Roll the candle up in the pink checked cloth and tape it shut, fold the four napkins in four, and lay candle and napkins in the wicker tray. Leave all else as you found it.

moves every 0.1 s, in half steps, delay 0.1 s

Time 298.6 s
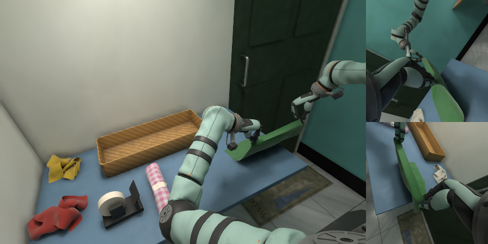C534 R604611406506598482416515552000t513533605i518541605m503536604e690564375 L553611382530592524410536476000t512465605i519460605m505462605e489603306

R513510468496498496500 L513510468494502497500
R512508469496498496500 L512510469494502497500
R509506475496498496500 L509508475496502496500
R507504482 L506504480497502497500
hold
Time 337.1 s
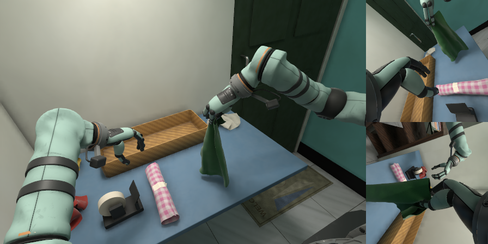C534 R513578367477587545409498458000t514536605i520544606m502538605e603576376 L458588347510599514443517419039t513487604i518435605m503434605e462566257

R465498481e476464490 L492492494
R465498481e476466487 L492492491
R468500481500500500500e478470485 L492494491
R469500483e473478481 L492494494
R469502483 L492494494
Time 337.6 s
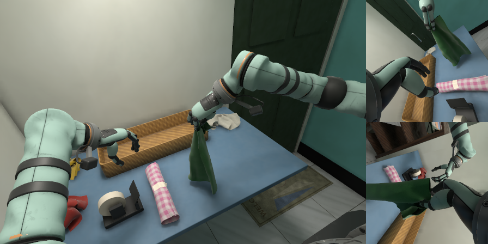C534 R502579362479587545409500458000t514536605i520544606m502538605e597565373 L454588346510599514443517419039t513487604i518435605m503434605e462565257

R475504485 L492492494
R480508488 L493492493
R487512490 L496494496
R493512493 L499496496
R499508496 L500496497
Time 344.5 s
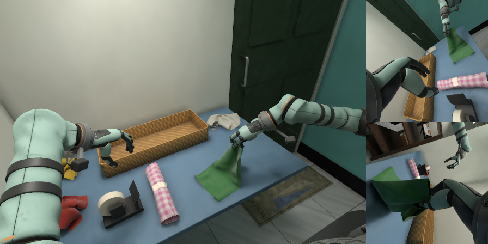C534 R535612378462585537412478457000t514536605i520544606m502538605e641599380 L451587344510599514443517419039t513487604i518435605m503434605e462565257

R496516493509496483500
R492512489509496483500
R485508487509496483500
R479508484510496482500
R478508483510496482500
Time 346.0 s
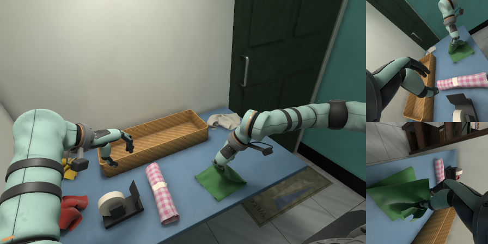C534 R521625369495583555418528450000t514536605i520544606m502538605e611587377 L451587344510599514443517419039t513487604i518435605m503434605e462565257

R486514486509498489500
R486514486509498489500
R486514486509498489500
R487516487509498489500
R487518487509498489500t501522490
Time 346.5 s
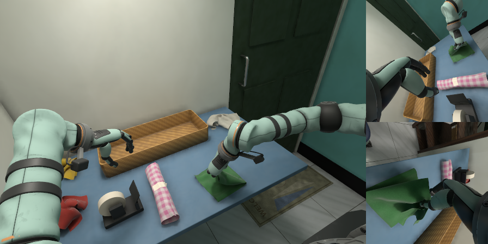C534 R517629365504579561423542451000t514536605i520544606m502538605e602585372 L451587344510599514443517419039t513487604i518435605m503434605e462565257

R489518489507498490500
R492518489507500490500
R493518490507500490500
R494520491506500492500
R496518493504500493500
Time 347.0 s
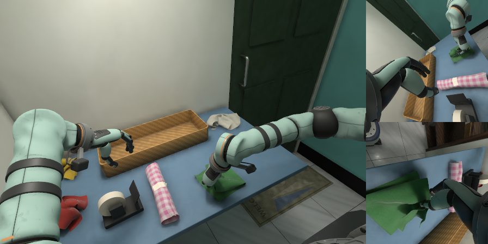C534 R514635363511573567429553454000t514536605i520544606m502538605e594585365 L451587344510599514443517419039t513487604i518435605m503434605e462565257

R497514494503500494500
R499510496503500497500e487494490
hold
hold
R503496500
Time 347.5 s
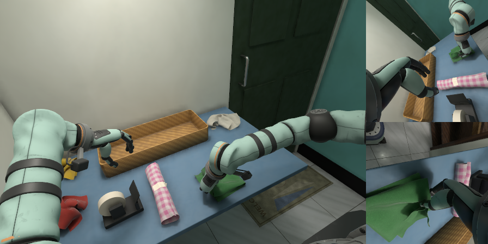C534 R512640362515571569431558456000t514536605i520544606m502538605e590585362 L451587344510599514443517419039t513487604i518435605m503434605e462565257

hold
hold
R501498496
R500500494e492490494
R497502494e489486494
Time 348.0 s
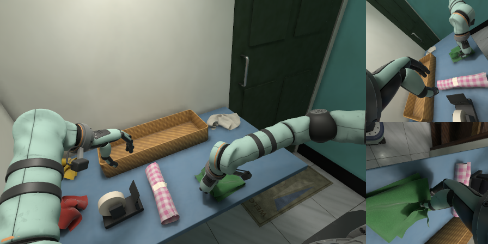C534 R512640362515571569431557456000t514536605i520544606m502538605e590585362 L451587344510599514443517419039t513487604i518435605m503434605e462565257

R497502494e489490491
R499502493e490492493
R499500496e492490494
hold
hold
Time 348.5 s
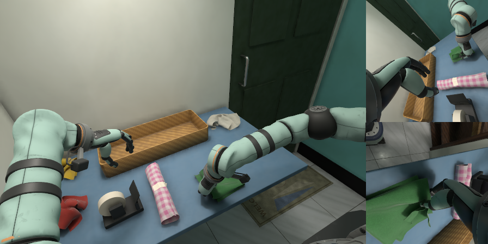C534 R511641360515571569431557456000t514536605i520544606m502538605e588582361 L451587344510599514443517419039t513487604i518435605m503434605e462565257

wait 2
R503496497497500503500t501518492i496486494m502496497
R500496497494500508500t500502498i498500499m501507500e507492510
R500496497491500514500t499484500i500517501m500522501e511486517
R500494497487500518500t499477500i499518500m500524501
R499494499484500521500t498476500i499519499m501519499
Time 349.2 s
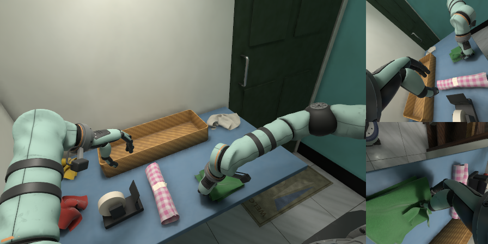C534 R510641360510574566428551453000t514535604i518548606m503545606e589580363 L451587344510599514443517419039t513487604i518435605m503434605e462565257

R497496497484502521500t499486500i499510498m501511499
R499496496484502521500t500495500i500506498
R499496496484500521500t500499500
R499496499484500521500i500501500
R499496499485500522500i500499501
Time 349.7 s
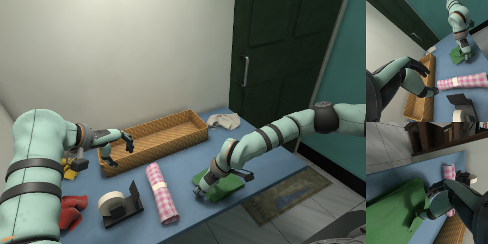C534 R508641359495584554420528448041t513513605i518566605m504566605e597584369 L451587344510599514443517419039t513487604i518435605m503434605e462565257

R499496496487500521500
R499496496487500518500i500499500
R499498499490500515500
R501498499491500511500
hold
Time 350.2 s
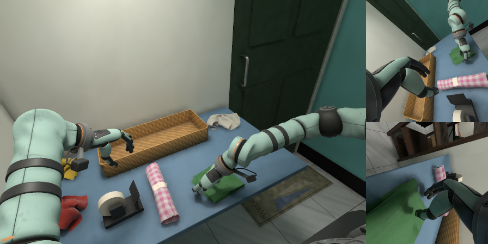C534 R507641358479588543416507446040t513513604i518565605m504566605e604590372 L451587344510599514443517419039t513487604i518435605m503434605e462565257

hold
hold
hold
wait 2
R503482500t500505500i500495500m500495500
R503464500500502503500
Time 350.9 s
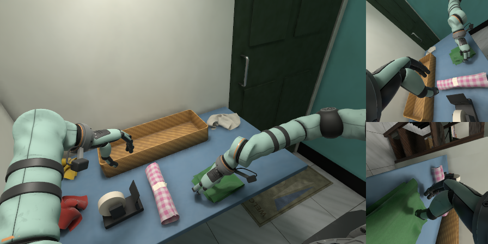C534 R507641358478588541416504446040t513513604i518566605m504566605e605591372 L451587344510599514443517419039t513487604i518435605m503434605e462565257

R506448503499504504500t500501500i500499500m500499500
R510438507499504504500t500506499i500497499m500498499
R514444512497504506500t500501500i500499500m500499500
R517458517496506504500t500505500i500497500m500497500
R521464524496506507500t501511498i500493499m500495499
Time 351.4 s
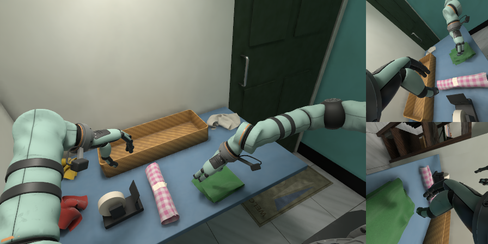C534 R508627360475588540414499449030t513518604i518561605m504561605e608586376 L451587344510599514443517419039t513487604i518435605m503434605e462565257

R529468533496504507500t500501500i500499500m500499500
R538472542496504507500t500497500i500502500m500501500
R542474549494506508500i500504501
R547478555493506510500
R551478559493506510500
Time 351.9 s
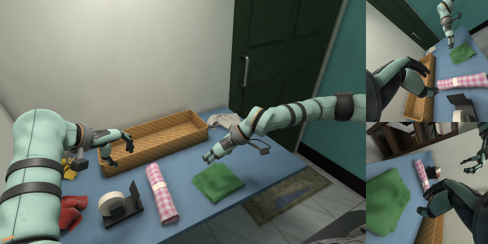C534 R517620371471588537412490454028t513519604i518560605m504560605e619583382 L451587344510599514443517419039t513487604i518435605m503434605e462565257

R551480562494506508500
R551484564496506510500
R553488563494506511500
R553488563494506511500
R550492560496504510500
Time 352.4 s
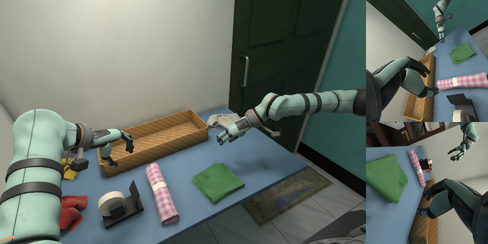C534 R531616389464587534411479460029t513519604i518561605m504560605e638583387 L451587344510599514443517419039t513487604i518435605m503434605e462565257

R546494559496504510500
R543498556496506510500
R542498554496506510500
R542500554496506510500
R542502554497506511500
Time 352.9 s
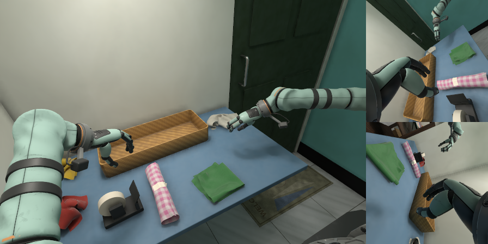C534 R543615405458585532412469465029t513518604i518561605m504560605e652583386 L451587344510599514443517419039t513487604i518435605m503434605e462565257

R542502554497506511500
R542502554497506511500
R542506554497506511500
R539508554497506511500
R540510556497506511500
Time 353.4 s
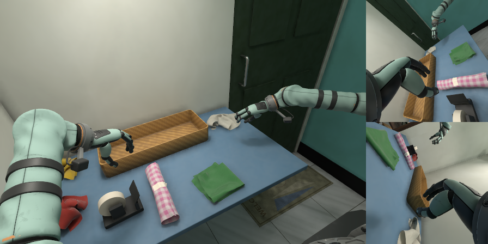C534 R553617421451581531414458471029t513518604i518561605m504560605e659589383 L451587344510599514443517419039t513487604i518435605m503434605e462565257

R540510556497506511500
R537512553497506511500
R535512550497506511500
R528510540500504508500
R521508527500504506500
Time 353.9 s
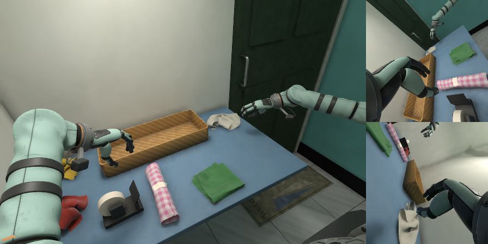C534 R563621436444577531417449477029t513518604i518561605m504560605e659597380 L451587344510599514443517419039t513487604i518435605m503434605e462565257

R513502513
R506498503
R501498499
hold
hold
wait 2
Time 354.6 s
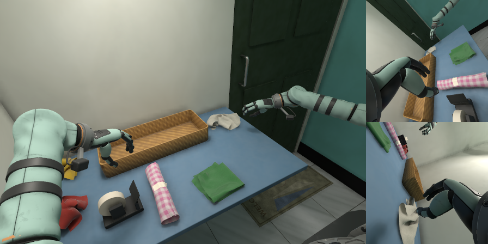C534 R565622439443576532418447478029t513518604i518561605m504560605e658599379 L451587344510599514443517419039t513487604i518435605m503434605e462565257

R500496497
hold
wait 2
B503498500
B514493500
B527486500
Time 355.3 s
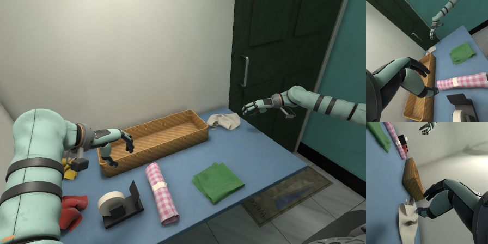C534 R565621439443576532418447478029t513518604i518561605m504560605e658599380 L451586344510599514443517419039t513487604i518435605m503434605e462565258

B538480500
B545476499
B546476499
B541479500
B532484500
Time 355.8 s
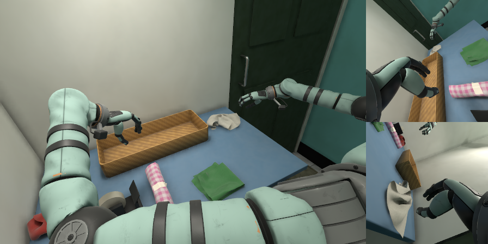C534 R566623464443576531418447479029t513518604i518561605m504560605e659599403 L453587370510599513443517419039t513487604i518435605m503434605e463565282

B519490500
hold
hold
hold
hold
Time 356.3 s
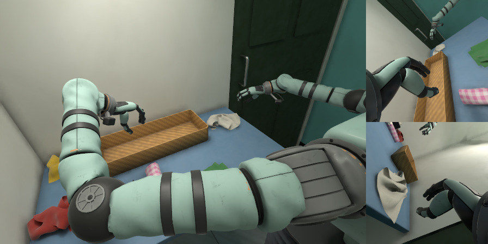C534 R567621473443575532418447478029t513518604i518561605m504560605e660599413 L454586378510599514443517420039t513487604i518435605m503434605e464564291

hold
L503498506500500500500
hold
hold
hold
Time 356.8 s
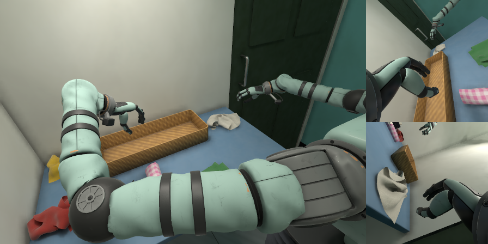C534 R566622474443576532418447478029t513518604i518561605m504560605e660599413 L453587379510599514443517419039t513487604i518435605m503434605e464565292

hold
R501506501
R500514503
R500522503
R500528503500500503500
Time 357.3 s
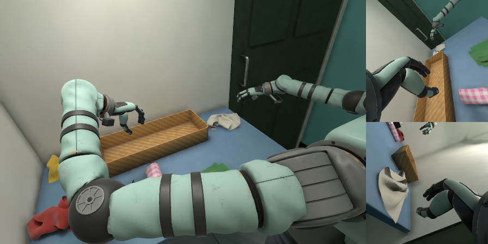C534 R566624474443576532418447478029t513518604i518561605m504560605e658600413 L453587379510598514443517419039t513487604i518435605m503434605e464565292

R499532504
R497536506
R497536506500500503500
R499534504
R500532506
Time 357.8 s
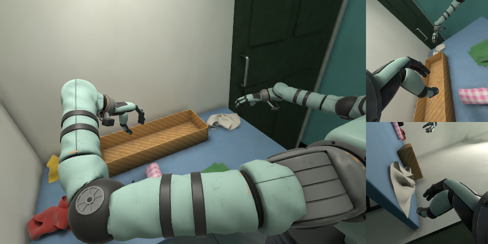C534 R565633476441574531419445478029t513518604i518561605m504560605e652605411 L453586379510599514443517419039t513487604i518435605m503434605e464565292

R500530506499500501500
R499524504
R499516501
hold
R503498500
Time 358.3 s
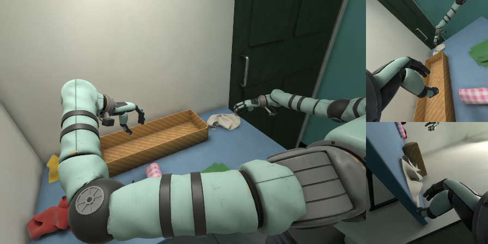C534 R564642477440574530420444478029t513518604i518561605m504560605e645606410 L453587379510598514443517419039t513487604i518435605m503434605e464565292

hold
hold
R503498497
R501502499
R501504499
R501506499
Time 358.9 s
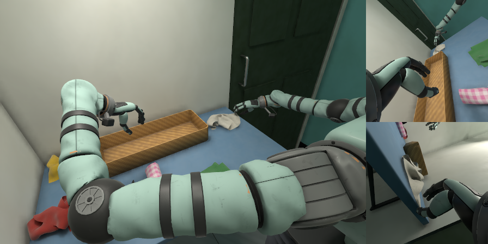C534 R564643477440574531420444478029t513518604i518561605m504560605e644606410 L453587379510598514443517419039t513487604i518435605m503434605e464565292

R501508499
R499508499
R499508499
R501506499
R501504499
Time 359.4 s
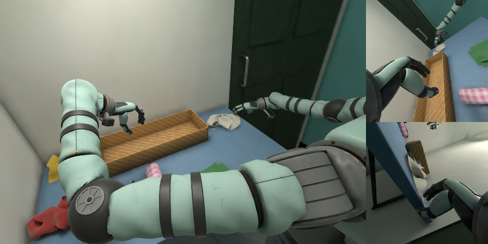C534 R563646478440574531420444478029t513518604i518561605m504560605e640606410 L453587379510598514443517419039t513487604i518435605m503434605e464565292

R501502499
hold
hold
Rt500502500i500497500m500498500
Rt500504500i500495500m500496500
R504496499m500496500
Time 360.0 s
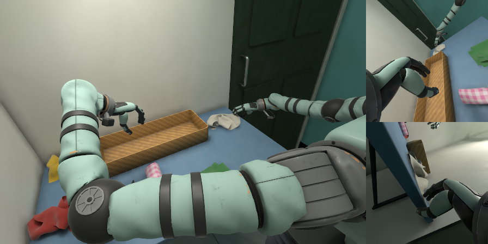C534 R563647478440574531420444478028t513519604i518561605m504560605e639605410 L453586379510598514443517419039t513487604i518435605m503434605e464565292

Rt500504500i500494500m500496500
Ri500493499m500495500
R503498497t500503500i500493499
Rt500503500i500498499m500495500
Rm500495500
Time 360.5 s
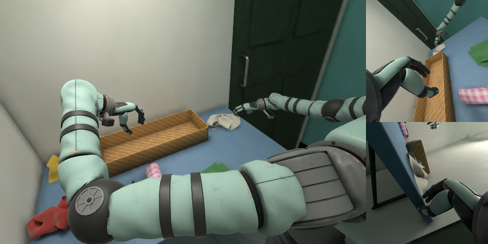C534 R563647478440574531420444478018t513524604i517557606m504553605e639605410 L453587379510598514443517419039t513487604i518435605m503434605e464565292

Rt500503500m500495500
Rt500503500i500499500m499500500
hold
Rt499503500
Rt499503501
hold
Rt500504500
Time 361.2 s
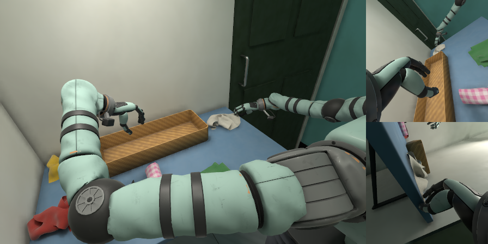C534 R563647478440574531420444478013t512529605i517559606m503551605e639605410 L453586379510598514443517420039t513487604i518435605m503434605e464565292

Rt501505498i500495499m501497499
Rt501508497i500493499m501496499
R503496497
R504496499t501506498
R504496499
R503496497
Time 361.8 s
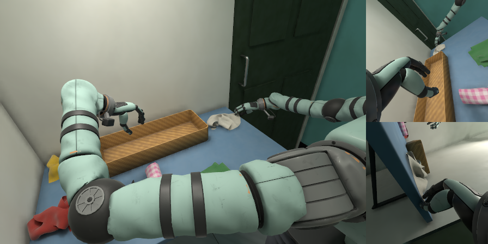C534 R564646478440574531420444478006t512533604i517555605m504548605e639605410 L453586379510598514443517420039t513487604i518435605m503434605e464565292

R504496496
R506494497
R504492499
R504492499i500497499
R504492499
